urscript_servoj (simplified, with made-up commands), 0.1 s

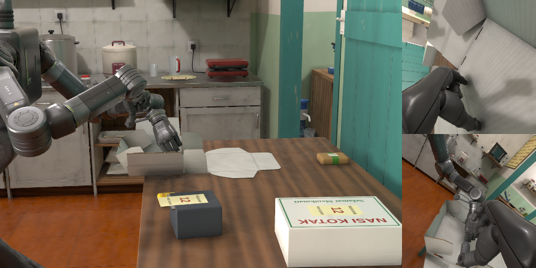R joints 44 52 -35 108 111 -69 -49, 400 -140 194, 2 38 -93, 5 93 38, 29, tips 16 17 107, 16 78 108, 6 44 74, -10 41 66, -21 39 60. L joints 40 18 -46 87 53 -60 -58, 522 14 13, 43 -1 -90, -1 100 -1, 55, tips 8 1 125, 11 -95 126, 6 -44 73, -10 -40 64, -21 -39 58. Torso joints 307. Base. Camera 504 -1779 543, 6 97 -24, 100 -7 -1
right: servoj([0.7612, 0.9024, -0.6172, 1.8801, 1.9286, -1.2104, -0.8632])
right: rq_move(177)
right: set_thumb([0.016, 0.017, 0.107])
right: set_index([0.016, 0.078, 0.108])
right: set_middle([0.006, 0.044, 0.074])
right: set_ring([-0.010, 0.041, 0.066])
right: set_little([-0.021, 0.039, 0.060])
left: servoj([0.6908, 0.3212, -0.7980, 1.5123, 0.9287, -1.0399, -1.0152])
left: rq_move(108)
left: set_thumb([0.008, 0.001, 0.125])
left: set_index([0.011, -0.095, 0.126])
left: set_middle([0.006, -0.044, 0.073])
left: set_ring([-0.010, -0.040, 0.064])
left: set_little([-0.021, -0.039, 0.058])
set_torso([0.307])
set_base([0.000, 0.000, 0.0000])

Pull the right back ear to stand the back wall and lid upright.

right: servoj([0.7647, 0.8993, -0.6192, 1.8750, 1.9281, -1.2130, -0.8633])
right: set_thumb([0.016, 0.016, 0.107])
right: set_middle([0.006, 0.044, 0.075])
left: servoj([0.6893, 0.3112, -0.8133, 1.4764, 0.9186, -1.0458, -1.0185])
left: rq_move(96)
left: set_thumb([0.016, 0.004, 0.125])
left: set_index([0.015, -0.098, 0.126])
left: set_middle([0.006, -0.044, 0.072])
left: set_little([-0.021, -0.039, 0.059])
